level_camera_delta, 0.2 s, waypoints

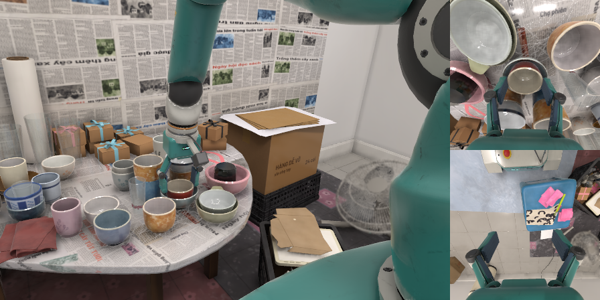R 564 137 238, 0 100 0, -59 0 80, 96. L -88 356 639, -6 99 12, -88 0 -48, 64. Camera 803, 2 38 92, 100 -5 0

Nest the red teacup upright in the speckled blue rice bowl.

R500500500 L500503500500500500491
